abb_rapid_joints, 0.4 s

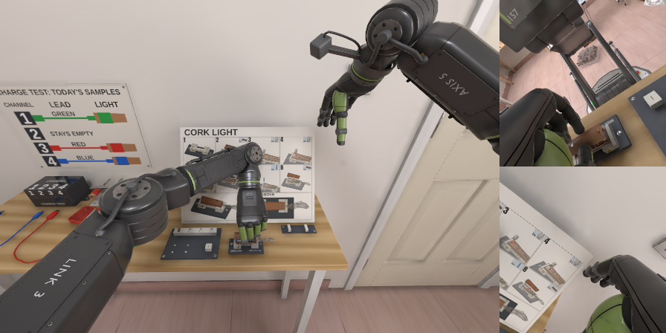R joints 111 38 -70 84 -104 98 -138, 550 -204 1109, 0 0 -100, 100 0 0, 96, tips 15 -12 123, 21 106 124, 4 106 125, -13 107 122, -28 104 102. L joints 91 -3 -97 41 127 -113 -129, 467 2 835, -6 -1 -100, 100 4 -6, 6, tips 18 -31 106, 18 -61 108, 7 -44 69, -10 -41 61, -22 -40 55. Torso joints 283. Base. Camera 113 -3 1275, 85 -2 -52, -2 -100 0
T_ROB_R: MoveAbsJ [110.6,37.9,-69.9,83.5,-104.0,98.1,-137.7], vmax, fine, tool0;
T_ROB_R: g_MoveTo 96.0;
T_ROB_R: Set_thumb [15.0,-12.0,123.1];
T_ROB_R: Set_index [21.1,105.6,124.2];
T_ROB_R: Set_middle [4.0,106.3,125.3];
T_ROB_R: Set_ring [-12.5,106.7,121.6];
T_ROB_R: Set_little [-28.1,104.4,102.2];
T_ROB_L: MoveAbsJ [91.1,-3.1,-97.2,41.0,126.8,-112.8,-128.8], vmax, fine, tool0;
T_ROB_L: g_MoveTo 6.1;
T_ROB_L: Set_thumb [17.6,-31.2,106.3];
T_ROB_L: Set_index [18.3,-60.6,108.1];
T_ROB_L: Set_middle [6.6,-43.9,68.6];
T_ROB_L: Set_ring [-10.3,-41.4,61.0];
T_ROB_L: Set_little [-21.7,-40.0,55.0];
Set_torso [282.7];
Set_base [0.0,0.0,0.0];

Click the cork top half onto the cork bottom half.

T_ROB_R: Set_thumb [14.9,-12.0,123.1];
T_ROB_L: MoveAbsJ [90.7,-3.1,-97.2,41.2,126.5,-112.5,-128.8], vmax, fine, tool0;
T_ROB_L: g_MoveTo 3.0;
T_ROB_L: Set_thumb [17.4,-32.4,105.3];
T_ROB_L: Set_index [18.9,-56.7,106.2];
T_ROB_L: Set_middle [6.5,-43.9,68.8];
T_ROB_L: Set_ring [-10.0,-41.1,61.3];
T_ROB_L: Set_little [-21.4,-39.9,54.8];
Set_base [0.0,-0.1,0.0];
